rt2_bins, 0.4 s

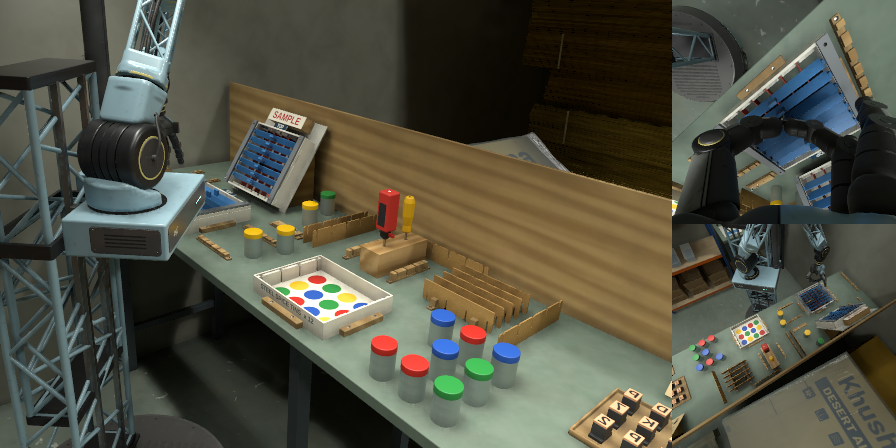R -29 551 156, 5 7 -100, 1 100 7, 1, tips 0 -14 159, 30 100 174, 0 10 161, -30 100 173. Base. Camera 481 -1136 672, 2 93 -37, 100 0 6

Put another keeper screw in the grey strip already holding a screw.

0 73 175 122 128 129 133 255 128 128 128 128 128 128 128 128 128 128 128 128 128 128 128
